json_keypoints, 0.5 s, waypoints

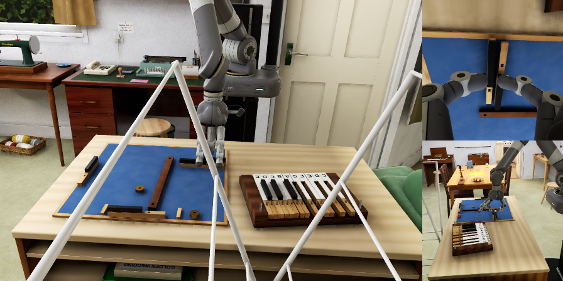R 533 -93 64, 5 0 -100, 100 -1 5, 13, tips 0 -19 158, 30 125 157, 0 17 161, -30 125 156. Base. Camera 1553 -67 570, -91 -3 -42, -4 100 3
{"arm": {"points": [526.2, -93.6, 184.0, 516.0, -93.1, 63.3, 549.0, -93.5, 65.0], "thumb": [0.0, -19.3, 158.0], "index": [30.3, 124.9, 156.7], "middle": [0.0, 17.1, 160.5], "ring": [-30.3, 125.3, 156.5]}, "base": [0.0, 0.0, 0.000]}

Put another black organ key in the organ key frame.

{"arm": {"points": [526.4, -96.0, 158.3, 516.2, -95.7, 37.6, 549.0, -96.2, 39.3], "thumb": [0.0, -19.1, 158.1], "index": [30.3, 125.3, 156.3], "middle": [0.0, 17.6, 160.4], "ring": [-30.3, 125.2, 156.6]}, "base": [-0.1, 0.0, 0.000]}
